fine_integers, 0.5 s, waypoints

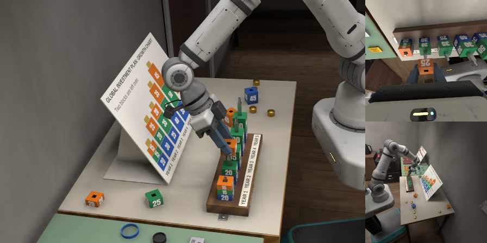R 466 173 144, -48 16 -86, -31 -95 0, 35. Base. Camera 594 1162 861, -2 -84 -54, -99 8 -8
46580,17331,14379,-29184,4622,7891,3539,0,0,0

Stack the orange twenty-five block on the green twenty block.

46613,17341,12858,-29186,4625,7901,0,22,0,-1
